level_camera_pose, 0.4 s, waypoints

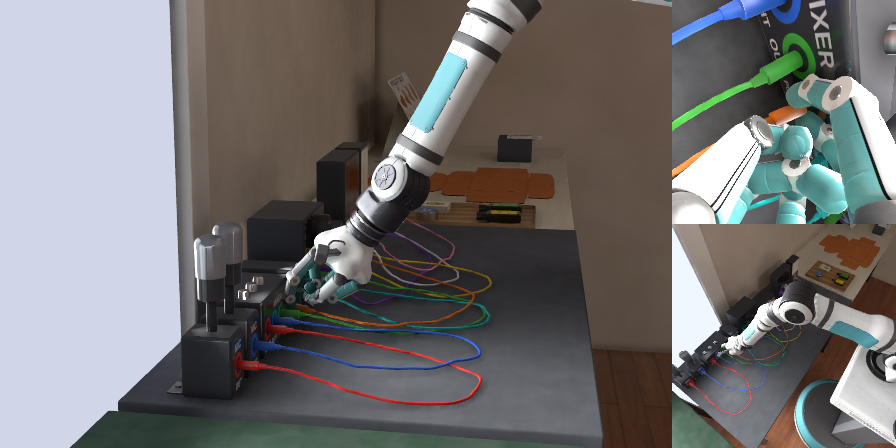R -51 481 1585, -59 80 10, -8 -18 98, 20, tips 0 18 126, 20 -11 147, 13 12 147, 16 -10 103, 22 8 79. Base. Camera 519, 0 21 98, 100 0 0
R487620646441580510492482598020t500500500i500500500m500500500r500500500l500500500 B500500500

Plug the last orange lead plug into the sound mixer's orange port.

R487620646441580510492482598033t500518468i500513500m503495498r497492490l498498515
